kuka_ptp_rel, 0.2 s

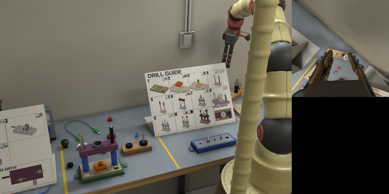R joints 26 25 19 65 1 57 -64, 714 -320 231, 23 -9 -97, 58 -79 21, 52. Torso joints 178. Base. Camera -503 656 765, 83 -33 -44, -39 -92 -3

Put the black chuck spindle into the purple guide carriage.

PTP_REL {A1 2.79, A2 10.49, A3 -3.76, A4 -10.65, A5 -0.12, A6 11.41, A7 0.04}
SET_torso({t1 -7.4})
